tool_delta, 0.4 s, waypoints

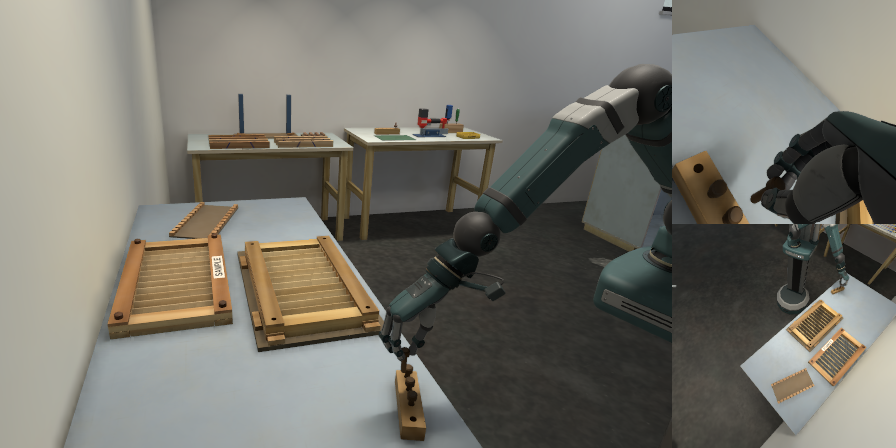R 148 496 654, 0 100 0, -96 0 -28, 9, tips 16 36 124, 24 60 125, 6 60 125. Base. Camera 617, 2 37 93, 100 -5 0

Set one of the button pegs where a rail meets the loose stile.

R346484500500500528491t501516494i499492497m499492496 B500500500
